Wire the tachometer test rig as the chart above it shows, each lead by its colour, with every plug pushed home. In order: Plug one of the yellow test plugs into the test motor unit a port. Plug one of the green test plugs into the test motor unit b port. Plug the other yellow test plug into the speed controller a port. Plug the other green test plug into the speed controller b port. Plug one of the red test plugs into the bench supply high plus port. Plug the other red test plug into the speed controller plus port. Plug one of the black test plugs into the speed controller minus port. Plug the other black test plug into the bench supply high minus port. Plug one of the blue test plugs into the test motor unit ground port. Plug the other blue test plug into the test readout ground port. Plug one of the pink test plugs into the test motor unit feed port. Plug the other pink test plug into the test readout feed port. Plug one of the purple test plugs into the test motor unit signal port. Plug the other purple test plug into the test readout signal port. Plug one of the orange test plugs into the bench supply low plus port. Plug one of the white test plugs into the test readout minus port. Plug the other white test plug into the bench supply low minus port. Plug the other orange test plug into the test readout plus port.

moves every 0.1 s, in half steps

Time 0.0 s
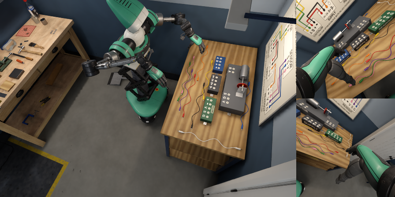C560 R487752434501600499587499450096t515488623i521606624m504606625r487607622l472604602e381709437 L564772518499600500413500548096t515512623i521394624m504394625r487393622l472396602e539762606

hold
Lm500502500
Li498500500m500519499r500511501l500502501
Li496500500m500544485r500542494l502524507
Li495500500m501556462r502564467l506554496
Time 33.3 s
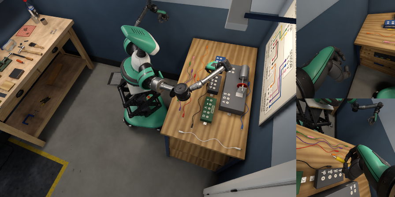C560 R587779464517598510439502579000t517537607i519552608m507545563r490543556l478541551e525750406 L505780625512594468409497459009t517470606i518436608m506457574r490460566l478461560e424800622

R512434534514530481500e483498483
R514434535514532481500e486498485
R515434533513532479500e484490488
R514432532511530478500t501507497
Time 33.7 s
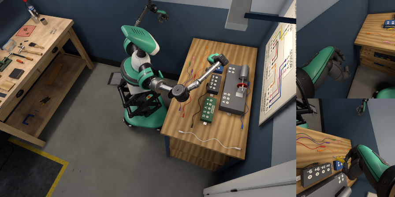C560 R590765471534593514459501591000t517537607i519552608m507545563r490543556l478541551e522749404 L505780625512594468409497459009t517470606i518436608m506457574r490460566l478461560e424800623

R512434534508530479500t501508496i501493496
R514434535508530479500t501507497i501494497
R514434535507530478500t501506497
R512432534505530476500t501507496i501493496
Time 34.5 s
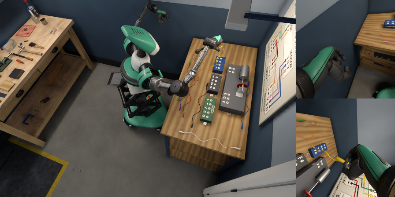C560 R598737485565576498502501600000t517537607i519552609m507545563r490543556l478541551e520740407 L505780625512594468409497459009t517470606i518436608m506457574r490460566l478461560e424800623

R512448528500524480500t502510495i502491494
R509460521499518484500t502511494i502490493
R505480511499510492500t502509495i500491494
R500492503t501506497i500494496
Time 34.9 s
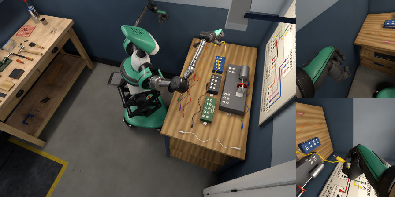C560 R599730489571570490513501599000t517538607i519552609m507545563r490543556l478541551e521736412 L505780625512594468409497459009t517470606i518436608m506457574r490460566l478461560e424800622

hold
hold
hold
hold
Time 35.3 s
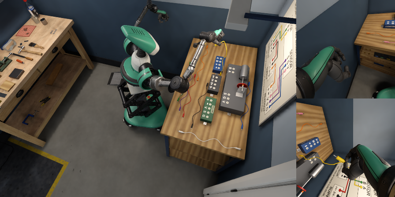C560 R599729489571570490513501599000t517538607i519552609m507545563r490543556l478541551e521736412 L505780625512594468409497459009t517470606i518436608m506457574r490460566l478461560e424800622

hold
hold
hold
hold
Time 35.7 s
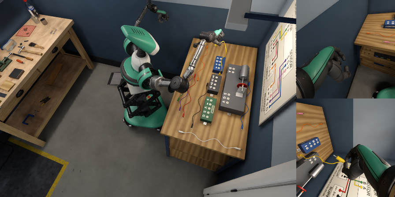C560 R599729489571570490513501599000t517538607i519552609m507545563r490543556l478541551e521736412 L505780625512594468409497459009t517470606i518436608m506457574r490460566l478461560e424800622

hold
hold
hold
hold
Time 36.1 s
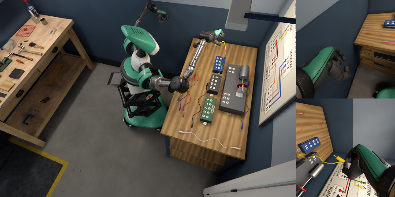C560 R599729489571570490513501599000t517538607i519552609m507545563r490543556l478541551e521736412 L505780625512594468409497459009t517470606i518436608m506457574r490460566l478461560e424800622

hold
hold
hold
hold
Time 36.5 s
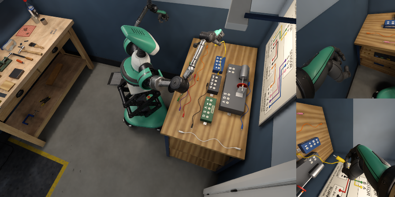C560 R599729489571570490513501599000t517538607i519552609m507545563r490543556l478541551e521736412 L505780625512594468409497459009t517470606i518436608m506457574r490460566l478461560e424800622

hold
hold
hold
hold
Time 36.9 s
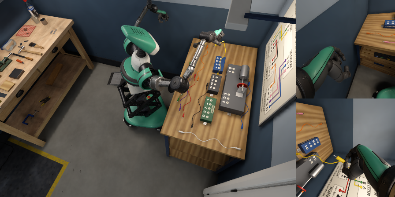C560 R599729489571570490513501599000t517538607i519552609m507545563r490543556l478541551e521736412 L505780625512594468409497459009t517470606i518436608m506457574r490460566l478461560e424800622

hold
hold
hold
hold
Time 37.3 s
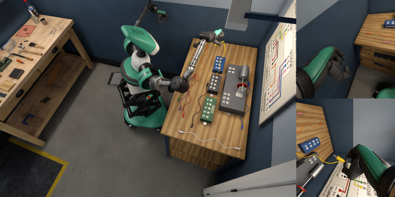C560 R599729489571570490513501599000t517538607i519552609m507545563r490543556l478541551e521736412 L505780625512594468409497459009t517470606i518436608m506457574r490460566l478461560e424800622

hold
hold
hold
hold
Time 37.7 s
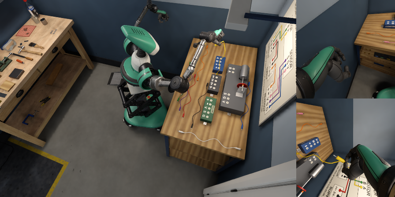C560 R599729489571570490513501599000t517538607i519552609m507545563r490543556l478541551e521736412 L505780625512594468409497459009t517470606i518436608m506457574r490460566l478461560e424800622

hold
hold
hold
hold
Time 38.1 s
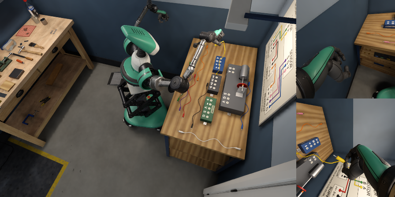C560 R599729489571570490513501599000t517538607i519552609m507545563r490543556l478541551e521736412 L505780625512594468409497459009t517470606i518436608m506457574r490460566l478461560e424800622

hold
hold
hold
hold
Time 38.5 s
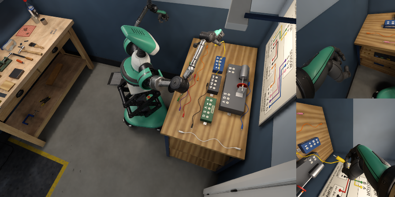C560 R599729489571570490513501599000t517538607i519552609m507545563r490543556l478541551e521736412 L505780625512594468409497459009t517470606i518436608m506457574r490460566l478461560e424800622

hold
hold
hold
hold
R477500508e502508494
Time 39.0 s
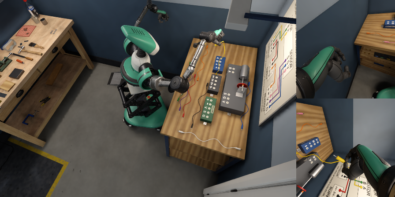C560 R599730489571570490513501599000t517537607i519552609m507545563r490543556l478541551e521736412 L505780625512594468409497459009t517470606i518436608m506457574r490460566l478461560e424800622

R451500516e498510489
R424498526e497510488
R408498534e494504491
R404498544t501507497i501493496e494494498
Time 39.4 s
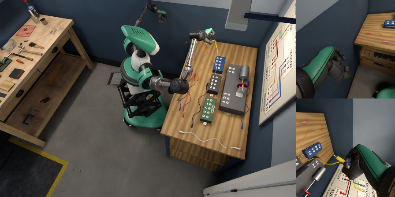C560 R583730495571569490513501599000t517538607i519552609m507545563r490543556l478541551e521738410 L505780625512594468409497459009t517470606i518436608m506457574r490460566l478461560e424800623

R412500550t502508496i502492495e503490512
R437502566t502509495i502491494e514484532
R467506582t502510494i502490493e518474553
R494508600t501507496i499493495e520466571
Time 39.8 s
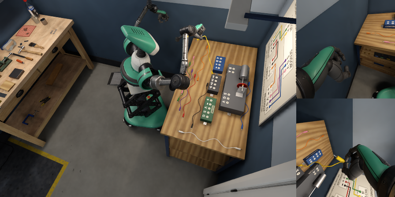C560 R571730510571570490513501599000t517538607i519552609m507545563r490543556l478541551e522734416 L505780624512594468409497459009t517470606i518436608m506457574r490460566l478461560e424800622

R507508609t501506497i500494496e520466584
R512508613500500500500e519470593
R515506612t501508496i501493495e516476596
R515506612t502509496i502491495e511482600
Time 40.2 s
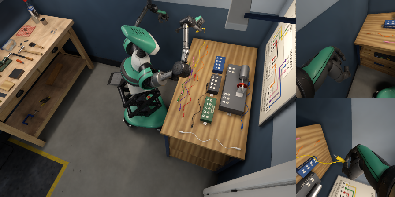C560 R574732534571570490513501599000t517537607i519553609m507545563r490543556l478541551e526727435 L505780625512594468409497459009t517470606i518436608m506457574r490460566l478461560e424800623

R515508612t502510495i502490494e507488602
R515508612t502511494i503489493e502494606
R516506611t502512493i503488492e497500606
R515510608e491508607
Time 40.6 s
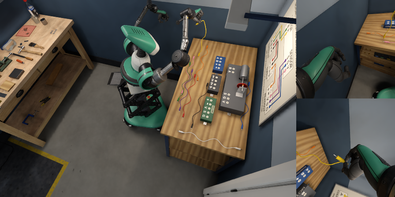C560 R577734557571570489513501599000t517538607i519552609m507545563r490543556l478541551e526726457 L505780625512594468409497459009t517470606i518436608m506457574r490460566l478461560e424800623

R516516601e487514602
R513532577
R511554545
R510580510
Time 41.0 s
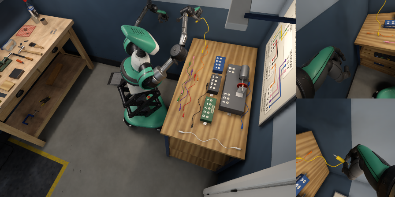C560 R579743571571569490513501599000t517538607i519552609m507545563r490543556l478541551e525729473 L504780625512594468409497459009t517470606i518436608m506457574r490460566l478461560e424800622

R509598484t501509495i502491494e529520460
R508606471502500501500t501508496i502492495e529518450
R508604469500502500500t501509495i502491494e526520454
R514592463500504497500t501510495e523520458
